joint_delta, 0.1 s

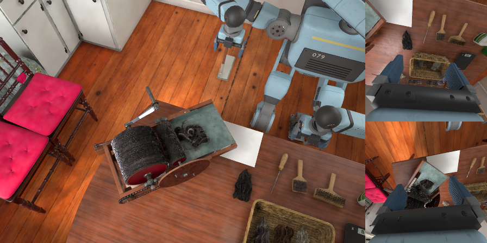R joints 9 104 24 123 -59 109 -140, 349 -462 499, 0 0 -100, 0 100 0, 94. L joints 91 0 -64 71 82 -115 70, 613 -68 430, 0 0 -100, 0 100 0, 94. Torso joints 171. Camera 1180 -351 1420, -43 -17 -89, -34 94 -1

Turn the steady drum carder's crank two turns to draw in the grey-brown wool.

R496502505498501501500500 L501500502500500498500500 T474
